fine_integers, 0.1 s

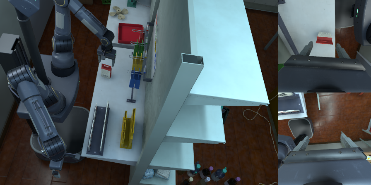R 226 -548 223, 0 0 -100, 0 -100 0, 110. L 346 147 149, 0 -1 -100, -98 20 -1, 80. Base. Camera 459 -895 1436, 7 55 -83, 99 7 13
22557,-54811,22274,31399,1,-44,11000,34615,14730,14950,19817,-24357,142,7977,0,0,0

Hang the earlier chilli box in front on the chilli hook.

22564,-54828,22264,31406,2,-50,11000,34666,14753,13318,19835,-24382,-8,7577,3,15,0
